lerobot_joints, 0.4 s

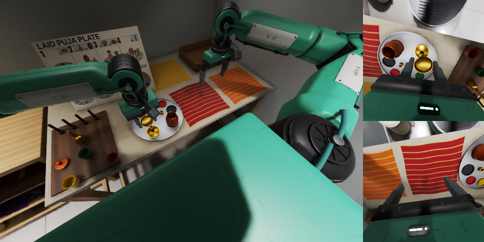R joints 102 80 -90 125 -82 98 -135, 430 -399 907, 0 0 -100, 0 100 0, 110. L joints 96 11 -90 115 -85 89 -76, 398 -60 866, 0 0 -100, 1 100 0, 49. Torso joints 482. Base. Head -32 57. Camera 113 -39 1259, 46 -28 -84, -53 -85 0
{"right_j1.pos": 102.1, "right_j2.pos": 80.5, "right_j3.pos": -90.2, "right_j4.pos": 124.7, "right_j5.pos": -81.7, "right_j6.pos": 98.4, "right_j7.pos": -135.2, "right_grip.pos": 100, "left_j1.pos": 95.5, "left_j2.pos": 10.9, "left_j3.pos": -89.6, "left_j4.pos": 115.1, "left_j5.pos": -84.9, "left_j6.pos": 89.0, "left_j7.pos": -76.2, "left_grip.pos": 45, "t1.pos": 482.1, "forward.pos": 0.0, "left.pos": 0.0, "turn_left.pos": 0.0, "pan.pos": -31.8, "tilt.pos": 57.1}

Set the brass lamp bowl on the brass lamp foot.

{"right_j1.pos": 102.1, "right_j2.pos": 80.5, "right_j3.pos": -90.2, "right_j4.pos": 124.7, "right_j5.pos": -81.7, "right_j6.pos": 98.4, "right_j7.pos": -135.2, "right_grip.pos": 100, "left_j1.pos": 94.7, "left_j2.pos": 10.0, "left_j3.pos": -90.4, "left_j4.pos": 114.7, "left_j5.pos": -86.0, "left_j6.pos": 88.3, "left_j7.pos": -75.8, "left_grip.pos": 39, "t1.pos": 482.1, "forward.pos": 0.1, "left.pos": 0.1, "turn_left.pos": 0.0, "pan.pos": -31.8, "tilt.pos": 57.1}
